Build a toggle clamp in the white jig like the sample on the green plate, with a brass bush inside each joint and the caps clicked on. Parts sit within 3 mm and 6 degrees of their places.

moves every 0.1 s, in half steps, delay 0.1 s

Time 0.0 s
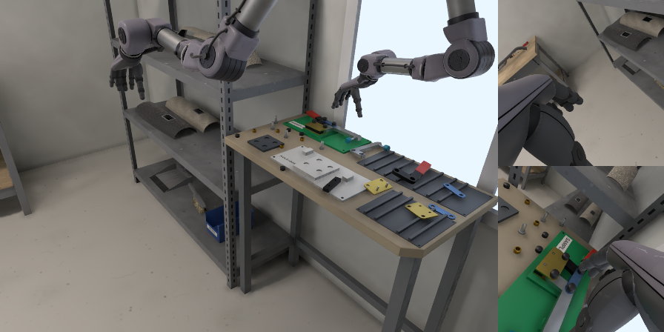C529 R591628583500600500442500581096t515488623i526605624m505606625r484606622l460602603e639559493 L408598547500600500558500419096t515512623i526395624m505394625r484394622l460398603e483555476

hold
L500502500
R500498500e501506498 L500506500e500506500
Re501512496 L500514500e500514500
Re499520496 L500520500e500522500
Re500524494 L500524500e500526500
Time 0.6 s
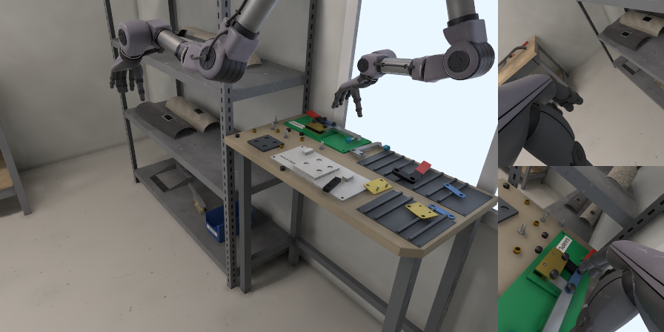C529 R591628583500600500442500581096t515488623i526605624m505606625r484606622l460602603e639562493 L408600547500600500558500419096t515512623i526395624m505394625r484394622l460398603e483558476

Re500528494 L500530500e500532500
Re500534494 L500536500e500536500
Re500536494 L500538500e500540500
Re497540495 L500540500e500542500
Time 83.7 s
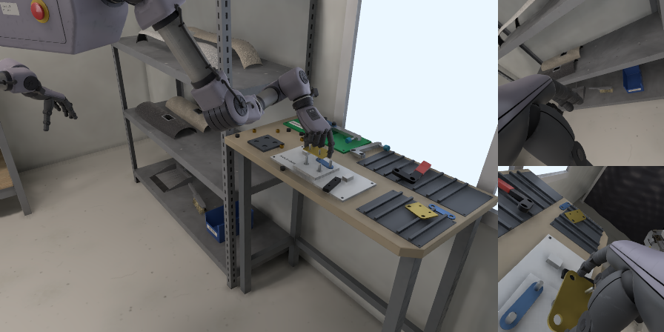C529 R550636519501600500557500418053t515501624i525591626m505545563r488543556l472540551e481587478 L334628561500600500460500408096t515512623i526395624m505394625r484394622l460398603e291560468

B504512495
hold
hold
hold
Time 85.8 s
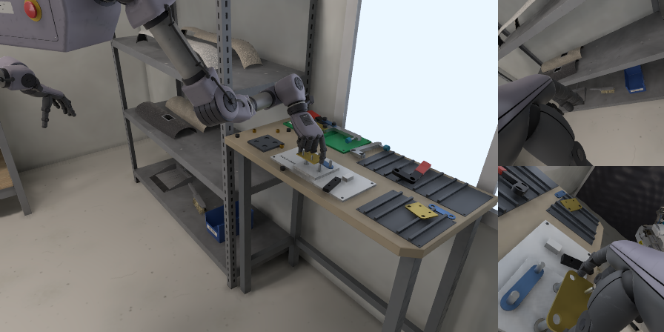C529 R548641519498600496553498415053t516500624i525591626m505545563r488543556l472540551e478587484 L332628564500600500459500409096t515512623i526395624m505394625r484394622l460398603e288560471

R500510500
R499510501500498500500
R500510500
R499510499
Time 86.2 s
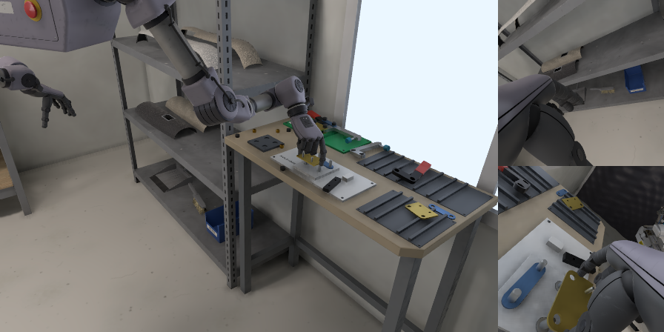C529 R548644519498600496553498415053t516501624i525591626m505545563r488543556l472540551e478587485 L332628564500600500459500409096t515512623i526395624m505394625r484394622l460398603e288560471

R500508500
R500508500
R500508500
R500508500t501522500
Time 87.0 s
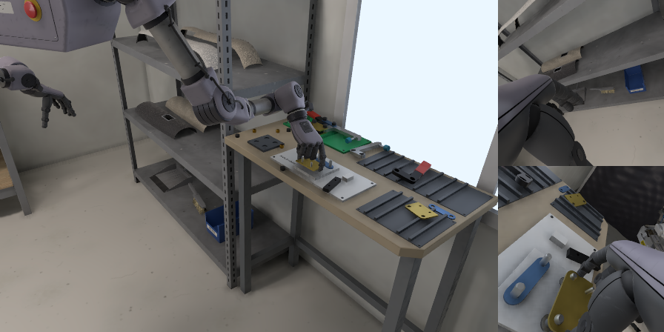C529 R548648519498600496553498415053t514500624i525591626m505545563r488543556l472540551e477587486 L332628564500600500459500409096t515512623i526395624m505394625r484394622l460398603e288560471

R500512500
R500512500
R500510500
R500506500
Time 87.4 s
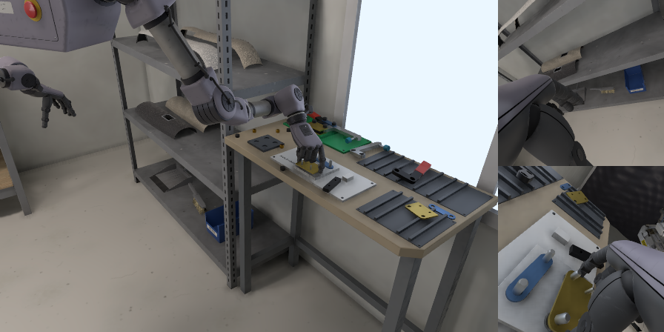C529 R548651519498600496553498415053t514500624i524591626m505545563r488543556l472540551e476587487 L332628564500600500459500409096t515512623i526395624m505394625r484394622l460398603e288560471

Rt504523500
hold
hold
hold
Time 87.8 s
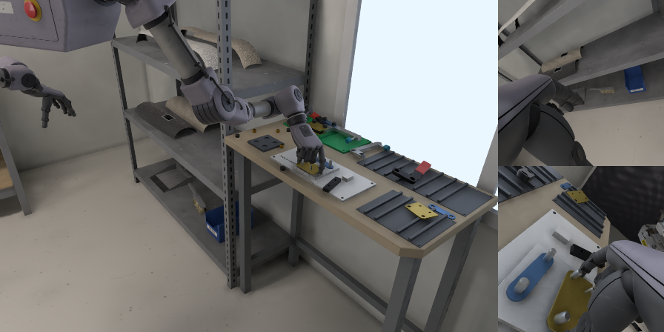C529 R548651519498600496553498415053t515500624i524591626m505545563r488543556l472540551e476587487 L332628564500600500459500409096t515512623i526395624m505394625r484394622l460398603e288560471

hold
R500502500t502513501i499488501
Rt500501500i500499500
Rt500499500i500501500
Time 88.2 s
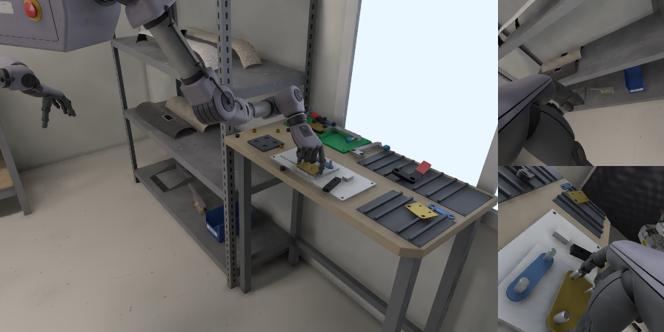C529 R548651519498600496553497415054t515499624i525592626m505545563r488543556l472540551e476587487 L332628564500600500459500409096t515512623i526395624m505394625r484394622l460398603e288560471

R500502500499500501500
Rt500499500i500501500
R500500500500500500500t500499500
Rt500495500i500504500
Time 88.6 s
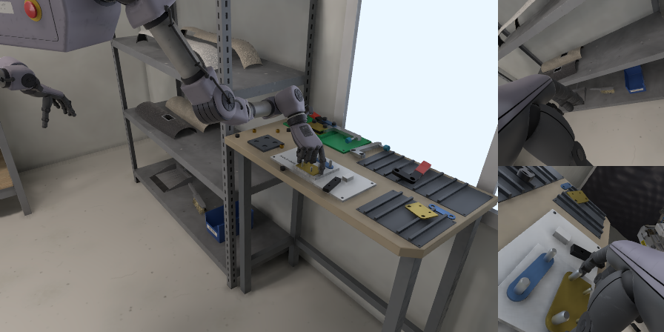C529 R548651519497600495553497415056t515499624i525593626m505545563r488543556l472540551e476587488 L332628564500600500459500409096t515512623i526395624m505394625r484394622l460398603e288560471

Rt500493500i500505500m500499505r500498504l500498504
Rm500498507r500497506l500499504
Rm500499507r500498507l500499505
R500492500m500500506r500500506l500499505
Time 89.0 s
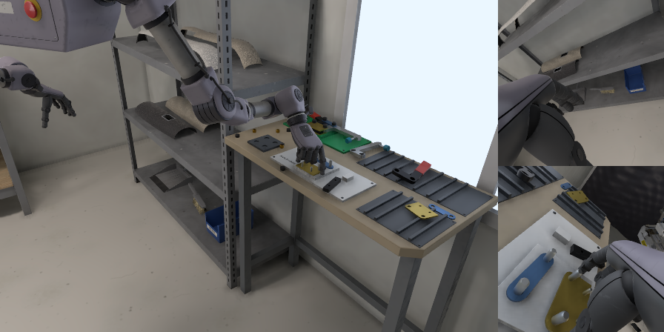C529 R548651519498600495553497415064t515492624i525598626m505543569r489540561l473539554e476587487 L332628564500600500459500409096t515512623i526395624m505394625r484394622l460398603e288560471

R500470500t500502500
R497456506500496500500t500503500m500500503r500500502
R491462520500486500500l500500501
R483478534500472500500
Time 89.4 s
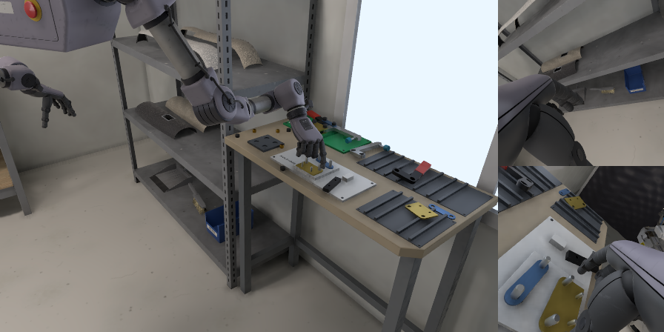C529 R547644521498600496557497418062t515494624i525598626m505543574r489540566l473538559e476588485 L332628564500600500459500409096t515512623i526395624m505394625r484394622l460398603e288560471

R474488551500460500500
R472494562503448500500
R467498569503436500500
R467500566503430500500
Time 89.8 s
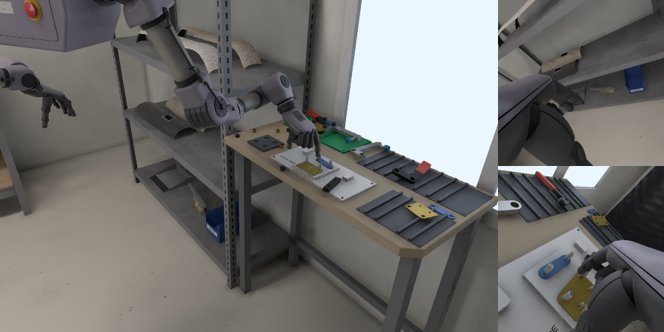C529 R542642533500600496583498444061t515495624i525598626m505543574r489540566l473538559e469591485 L332628564500600500459500409096t515512623i526395624m505394625r484394622l460398603e288560471

R467502569503428500500
R469502571503428500500
R469502571504430501500
R469504568504432501500
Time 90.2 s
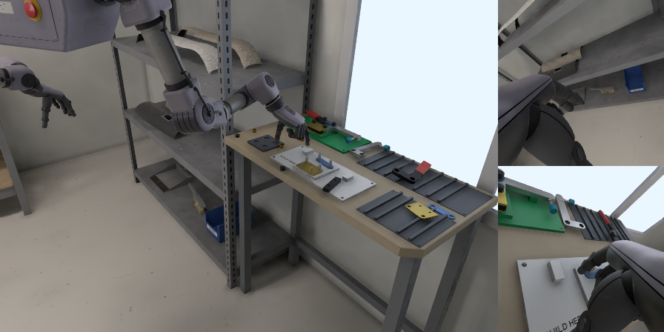C529 R535642548501600497600499492061t515495624i525598626m505543574r489540566l473538559e462594484 L332628564500600500459500409096t515512623i526395624m505394625r484394622l460398603e288560471

R470506566504438501500
R473506561504448501500
R477506551504462501500
R483504537501476501500
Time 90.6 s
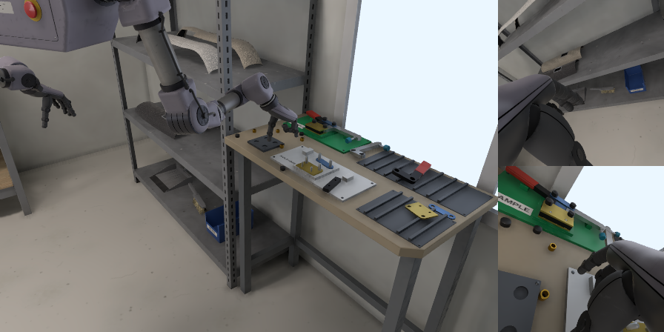C529 R530643559501600499596500528061t515495624i525598626m505543574r489540566l473538559e459594485 L332628564500600500459500409096t515512623i526395624m505394625r484394622l460398603e288560471

R493502518501488501500
hold
hold
hold
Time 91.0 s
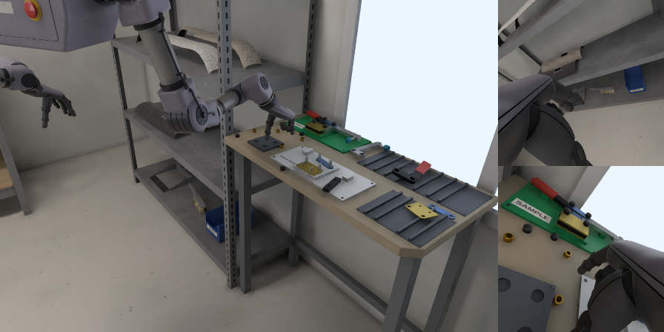C529 R528643563500600500594500535061t515495624i525598626m505543574r489540566l473538559e458594487 L332628564500600500459500409096t515512623i526395624m505394625r484394622l460398603e288560471

hold
Rt500503500i500499500
Rt500506500i500495500
Rt500509500i499492500
Rt500510500i499491500
Rt500511500i499490500
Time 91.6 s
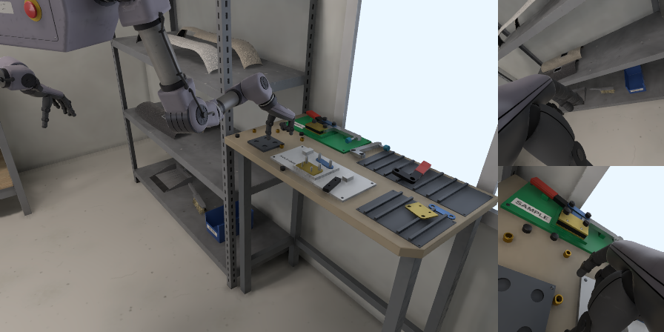C529 R528643563500600500594500535050t515502624i525591626m505543574r489540566l473538559e458594487 L332628564500600500459500409096t515512623i526395624m505394625r484394622l460398603e288560471

Rt500511500i499490500
Rt500511500i499490500
Rt500510500i499490500
Rt500509500i499489500
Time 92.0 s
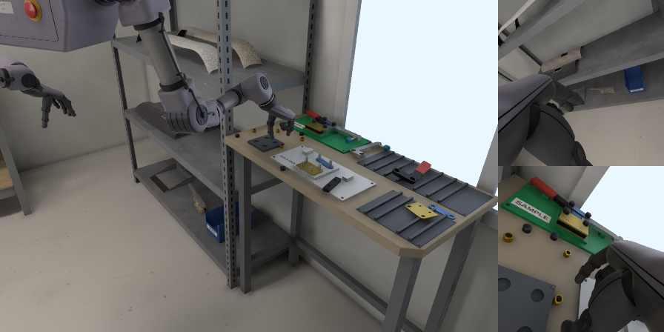C529 R528643563500600500594500535030t515516624i523578626m505543574r489540566l473538559e458594487 L332628564500600500459500409096t515512623i526395624m505394625r484394622l460398603e288560471

Rt500507500i499489500
Rt500508500i500494500
Rt500502500i500495500
Rt500503500
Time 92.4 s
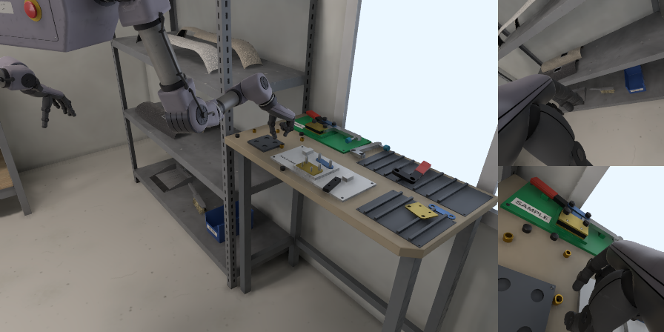C529 R528643563500600500594500535014t515526624i522567626m505543574r489540566l473538559e458594487 L332628564500600500459500409096t515512623i526395624m505394625r484394622l460398603e288560471

Rt500501500i500497499
Rt500507498i499492497m500500499r500500499l500500499
Rt500501500i500499500m500501500r500500501l500500501
Rt500502500i500499500r500500501l500500501
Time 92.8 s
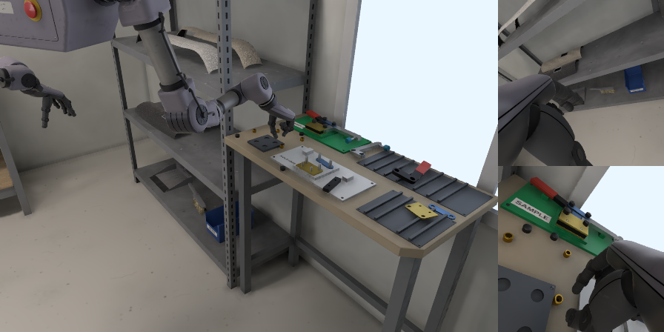C529 R528643563500600500594500535007t515530623i522560624m505543574r489540565l473538559e458594487 L332628564500600500459500409096t515512623i526395624m505394625r484394622l460398603e288560471

Rt500508498i499493498m500500498r500500498l500500499
Rt500500501i500502501m500500501r500500499l500499500
Rm500500501r500500501
Rl500500501
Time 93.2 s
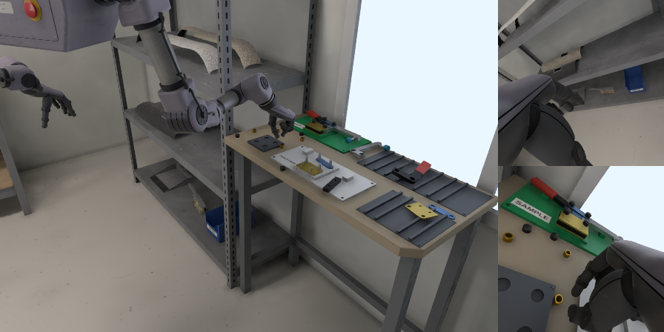C529 R528643563500600500594500535005t515532624i522560625m505544574r489540565l473537559e458594487 L332628564500600500459500409096t515512623i526395624m505394625r484394622l460398603e288560471

Ri500502500r500500501
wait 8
R500502500
R504516507
R508532517
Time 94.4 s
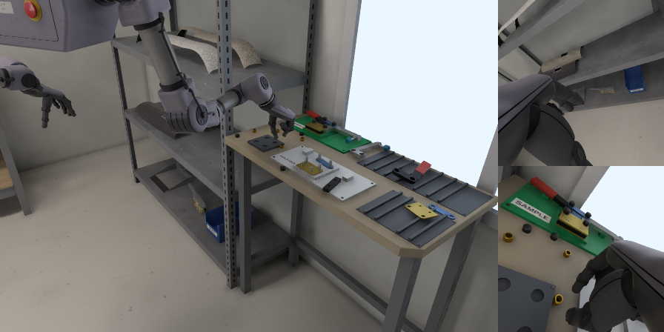C529 R528644563500600500594500535010t515529625i522564625m505544574r489540566l473537560e458594487 L332628564500600500459500409096t515512623i526395624m505394625r484394622l460398603e288560471

R508540517500502500500
R506542511
R503536503
R501526501
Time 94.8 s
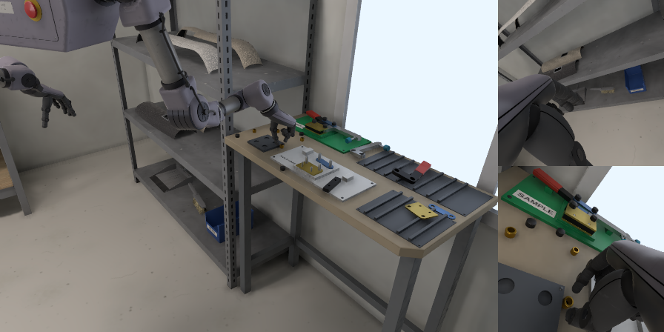C529 R530651566500600500594500534010t515529625i522564625m505544574r489540566l473538560e459594491 L332628564500600500459500409096t515512623i526395624m505394625r484394622l460398603e288560471

R500514500
hold
Rt500500499
hold
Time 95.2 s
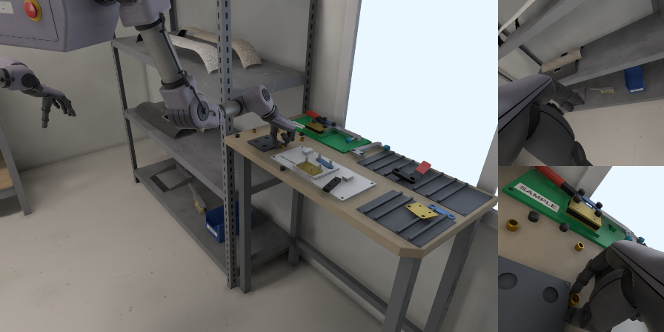C529 R530655566500600500594500534010t515529624i522564625m505544574r489540566l473538560e459594492 L332628564500600500459500409096t515512623i526395624m505394625r484394622l460398603e288560471

Rt500503500i500499500
Rt500504500i500495500
Rt500504500
Rt500504500i500495500
Rt500500499i500499500
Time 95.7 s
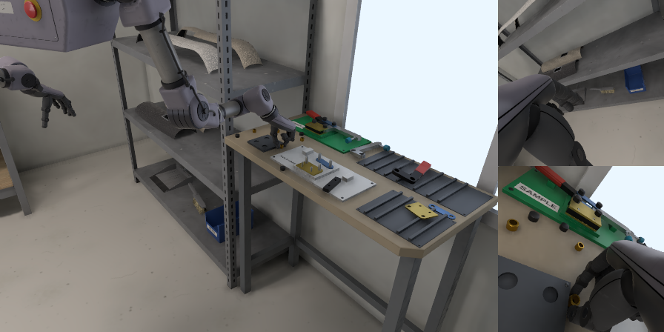C529 R530655566500600500594500534005t515532624i522560626m505544574r489540566l473538560e458594492 L332628564500600500459500409096t515512623i526395624m505394625r484394622l460398603e288560471

Rt501506498i500493497m500500499r500500499l500500499
Rt501512496i499487495m500500497r500500497l500500497
Rt502517495i499484494
R500498500m500500497r500500497l500500497
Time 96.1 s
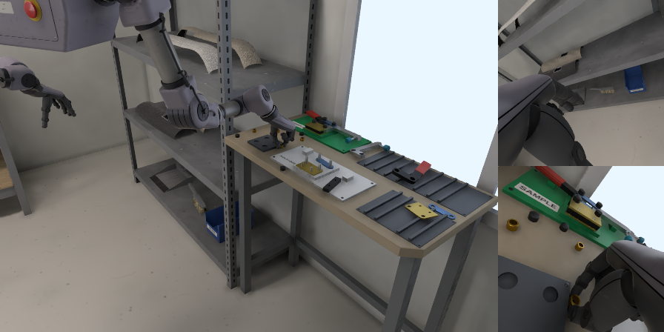C529 R530655566500600500594500534003t514533624i521558625m505544572r489540564l473538558e458594492 L332628564500600500459500409096t515512623i526395624m505394625r484394622l460398603e288560471

R503474497t504516495m500500497r500500497
R506448494500500497500i499485494m500500497r500500497l500500498
R516434482503500494500t505515495m500500497r500500497l500500498
R528440466503500494500
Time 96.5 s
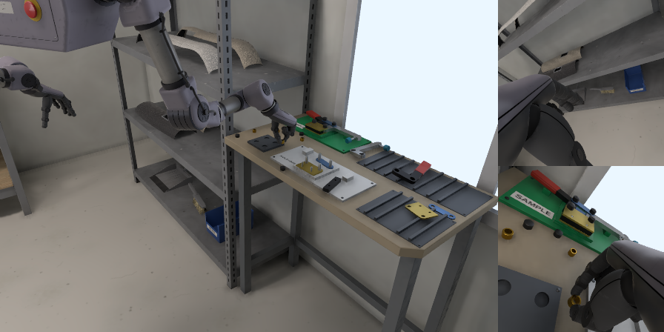C529 R531646564502600501594498534001t513535624i521558625m505544568r489540560l473538555e459594489 L332628564500600500459500409096t515512623i526395624m505394625r484394622l460398603e288560471

R545456444501500493500m500500497r500501497l500501498
R558472428503500492500
R562490418504500490500t505515495m500500497r500501498l500501498
R565498415504500490500
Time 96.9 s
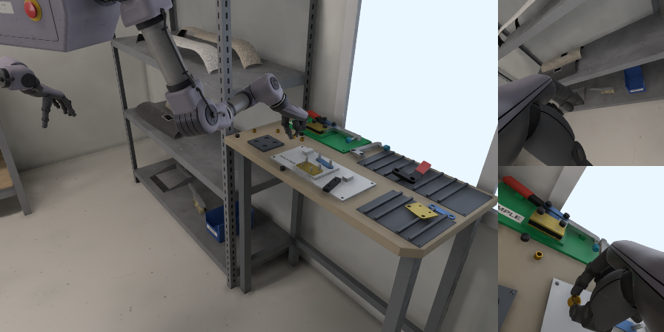C529 R541639552507600503594492534001t513535624i521558625m505544565r488541557l473538553e466592478 L332628564500600500459500409096t515512623i526395624m505394625r484394622l460398603e288560471

R560502427503500492500m500501498r500501499l500501499
R550504439501500493500
R537506452501500496500
R530506462501500496500
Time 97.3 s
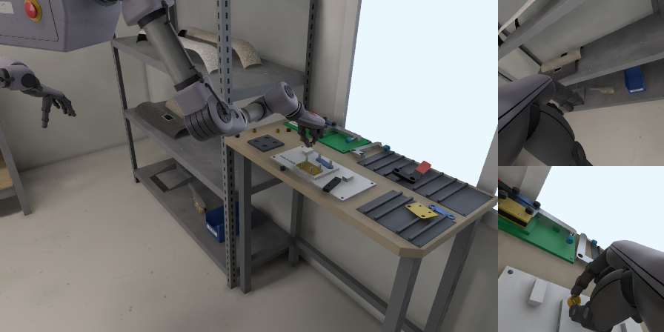C529 R554640537513599505593486534002t513535624i521558625m505545563r488542556l472539552e476586460 L332628564500600500459500409096t515512623i526395624m505394625r484394622l460398603e288560471

R523504472
R517504480
R509502492
hold
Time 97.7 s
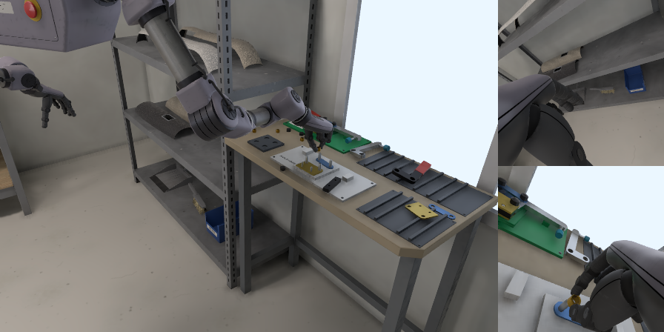C529 R557641532514599505593485534002t513535624i521558625m505545563r488542556l472539552e478584457 L332628564500600500459500409096t515512623i526395624m505394625r484394622l460398603e288560471

R499500499
hold
R500500500t506515495r500501499l500501499
R501504501501500496500
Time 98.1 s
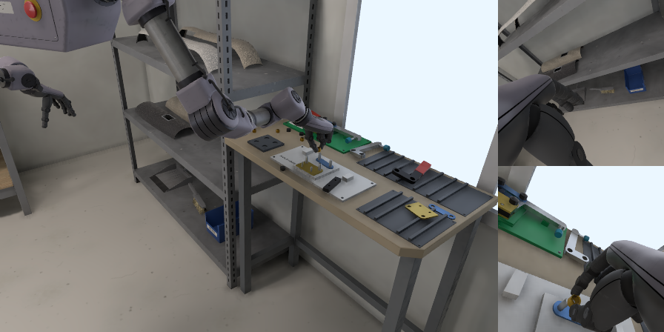C529 R557641532514599505593485534002t514535624i521558625m505545563r488542556l472540551e478583457 L332628564500600500459500409096t515512623i526395624m505394625r484394622l460398603e288560471

R500508503503500494500
R499512501503500494500
R499512501503500494500
R501512501
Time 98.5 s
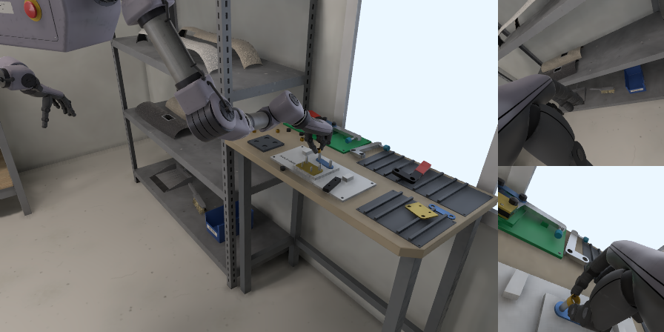C529 R557643533519598507592480534002t515534624i521558625m505545563r488543555l472540551e476585457 L332628564500600500459500409096t515512623i526395624m505394625r484394622l460398603e288560471

R504508501500500497500
R506502503500500500500
R507502501499500504500
R507502501496500510500
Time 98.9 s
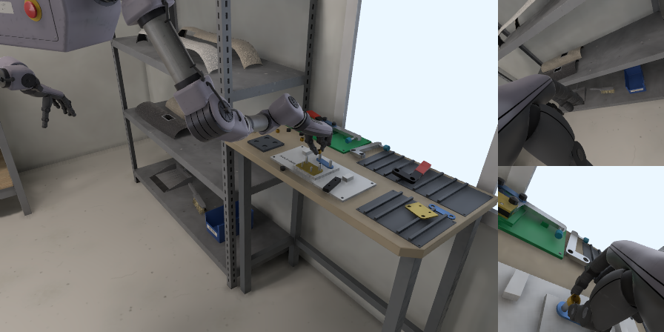C529 R558644533518598507592481534002t515534624i521558625m505545563r488543555l472540551e477585459 L332628564500600500459500409096t515512623i526395624m505394625r484394622l460398603e288560471

R507504501493500516500
R504506501493500518500
R501504501494500517500
R500504500494500514500
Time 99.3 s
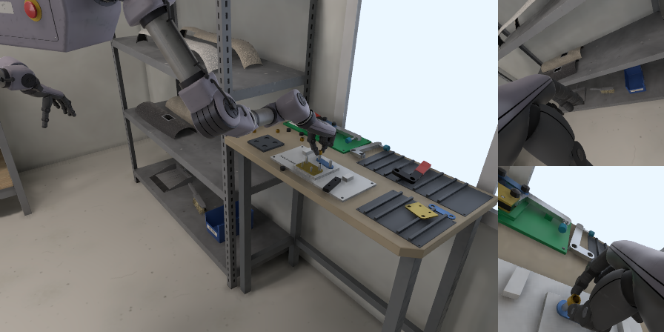C529 R559645533508600503594491534003t516534624i521558625m505545563r488543555l472540551e479584461 L332628564500600500459500409096t515512623i526395624m505394625r484394622l460398603e288560471

R500506500
R500510500
R499512501
R500512500
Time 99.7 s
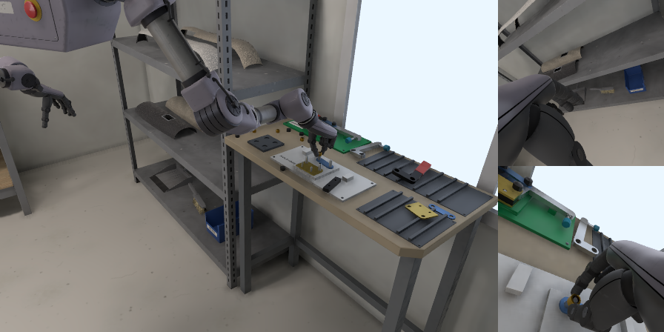C529 R559646533503600501594497534003t516534624i521558625m505545563r488543555l472540551e481584463 L332628564500600500459500409096t515512623i526395624m505394625r484394622l460398603e288560471

R500512500
R500512500
R500508500
R499504499
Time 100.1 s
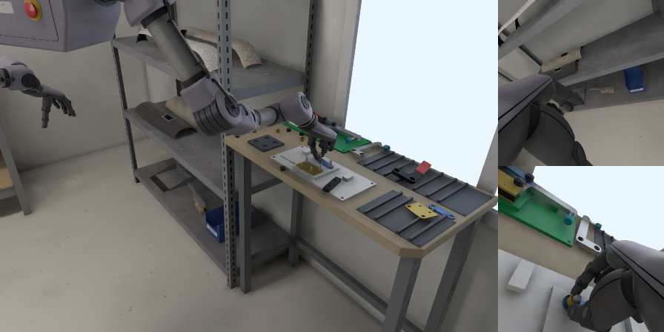C529 R559649533503600501594497534003t516534624i521558625m505545563r488543555l472540551e480585465 L332628564500600500459500409096t515512623i526395624m505394625r484394622l460398603e288560471

hold
hold
Rt503515495
Rt501507498i499493497
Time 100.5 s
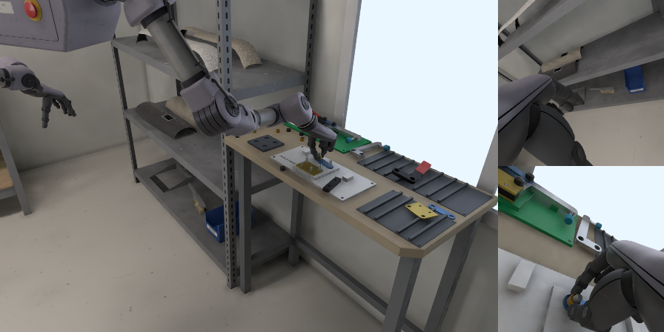C529 R559649533504600501594496534002t516534624i521558625m505545563r488543555l472540551e480585465 L332628564500600500459500409096t515512623i526395624m505394625r484394622l460398603e288560471

Rt501500500i500501500
Rt500499500
hold
Rt500499500i500500499
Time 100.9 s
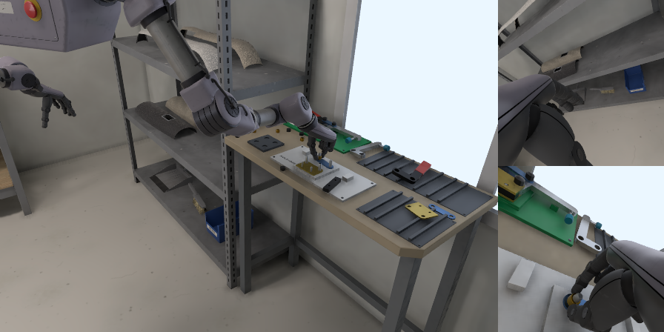C529 R559649533504600501594496534005t515533624i522561626m505545563r488543555l472540551e480585465 L332628564500600500459500409096t515512623i526395624m505394625r484394622l460398603e288560471

Rt500498500i500501500
Rt500495500i500505500m500500501r500499501l500500501
Ri501505500m500499505r500499505l500499504
Rm500498507r500498507l501497505
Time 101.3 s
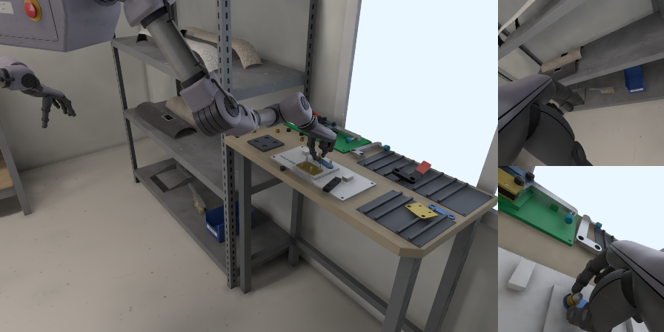C529 R559649533503600501594496534011t515529624i522565625m505544565r488542557l472540552e480585465 L332628564500600500459500409096t515512623i526395624m505394625r484394622l460398603e288560471

Ri500501500m500499507r500498507l501498506
R501484501m500500506r500499505
R501462501l500500503
R500446500r500500502
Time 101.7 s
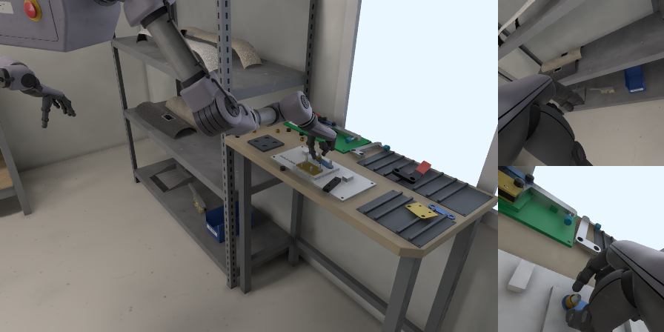C529 R559645533504600501594496534012t515528624i522566625m505543573r489540565l473538558e481584463 L332628564500600500459500409096t515512623i526395624m505394625r484394622l460398603e288560471

R499444499m500500501l500500501
R500458500
R501480501
R500496500
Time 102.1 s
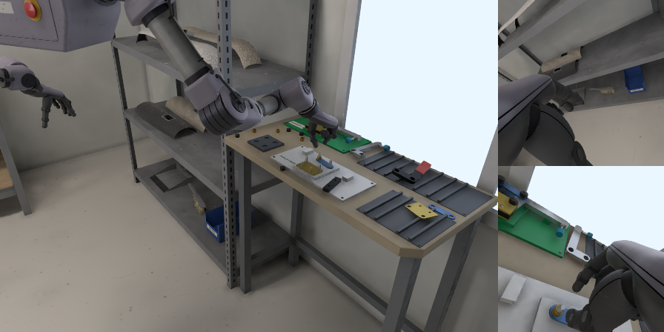C529 R559637533504600501594496534012t515528624i522566625m505543574r489540566l473538559e484581459 L332628564500600500459500409096t515512623i526395624m505394625r484394622l460398603e288560471

hold
hold
Rt500498501i500503501m500500501
Rt500489502i501513502m500501513
Rt500475502i502527502m500517537
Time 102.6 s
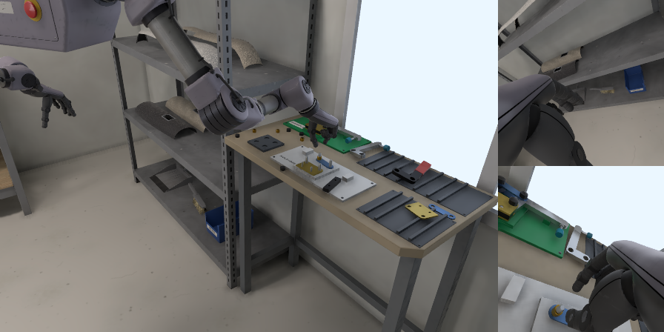C529 R559637533504600501594496534013t515527624i522566626m505543574r489540566l473538559e484581459 L332628564500600500459500409096t515512623i526395624m505394625r484394622l460398603e288560471

Rt500469499i503530499m500541546
Rt500472497i502524497m500554533
Ri501513497
Rm500524501
